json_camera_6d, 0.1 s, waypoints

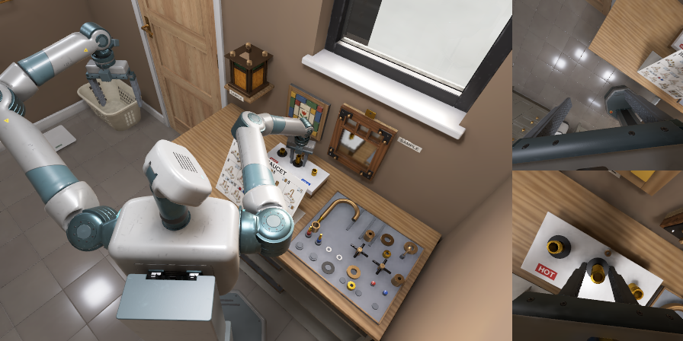R 211 -42 1578, 1 56 83, 94 28 -20, 53. L -508 -258 1179, -2 63 78, 100 2 1, 128. Base. Camera 1279, 2 -63 -78
{"right": {"position": [0.211, -0.042, 1.578], "rotation": [0.347, -0.777, 0.525, 0.938, 0.281, -0.204], "gripper": 0.053}, "left": {"position": [-0.508, -0.258, 1.179], "rotation": [0.016, -0.776, 0.630, 1.000, 0.025, 0.005], "gripper": 0.128}, "base": [0.000, 0.000, 0.000]}

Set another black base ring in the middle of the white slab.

{"right": {"position": [0.211, -0.041, 1.580], "rotation": [0.360, -0.772, 0.524, 0.933, 0.288, -0.218], "gripper": 0.068}, "left": {"position": [-0.508, -0.258, 1.179], "rotation": [0.016, -0.777, 0.630, 1.000, 0.026, 0.006], "gripper": 0.128}, "base": [0.000, 0.000, 0.000]}
